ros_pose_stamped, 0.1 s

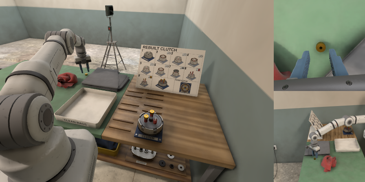R 816 94 866, 1 0 -100, 46 -89 0, 36. Base. Camera -155 -242 1333, 82 -7 -57, -7 -100 3
pose: {position: {x: 0.8157, y: 0.0939, z: 0.8660}, orientation: {x: 0.972, y: 0.236, z: 0.004, w: 0.001}}
gripper: {position: 0.0364}
base: {forward: 0.0000, left: 0.0000, turn_left: 0.000}

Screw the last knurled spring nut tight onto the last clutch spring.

pose: {position: {x: 0.8190, y: 0.0931, z: 0.8568}, orientation: {x: 0.972, y: 0.235, z: 0.005, w: 0.001}}
base: {forward: -0.0002, left: 0.0000, turn_left: 0.000}
